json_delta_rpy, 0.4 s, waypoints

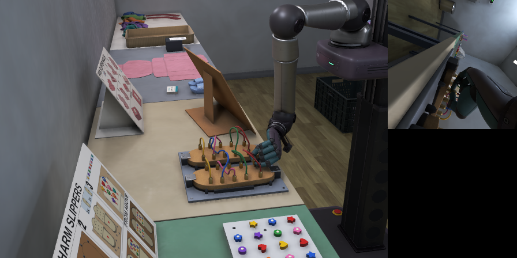R 472 272 47, 91 26 -34, -26 96 5, 0, tips 15 35 106, 19 55 109, 6 45 63, -10 42 56, -22 42 51. Base. Camera 760 1370 689, -9 -90 -42, -99 12 -4

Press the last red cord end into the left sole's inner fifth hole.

{"arm": {"position": {"x": -1.1, "y": -1.4, "z": -3.8}, "rotation": {"roll": -0.1, "pitch": 0.3, "yaw": 0.0}, "thumb": {"thumb_x": 4.2, "thumb_y": 16.8, "thumb_z": -9.4}, "index": {"index_x": 3.3, "index_y": -16.4, "index_z": -11.5}, "middle": {"middle_x": 0.0, "middle_y": 0.0, "middle_z": -0.1}, "ring": {"ring_x": -0.2, "ring_y": 0.2, "ring_z": -0.1}, "little": {"little_x": 0.8, "little_y": -0.8, "little_z": 0.6}}, "base": {"forward": -0.1, "left": 0.0, "turn_left": 0.0}}
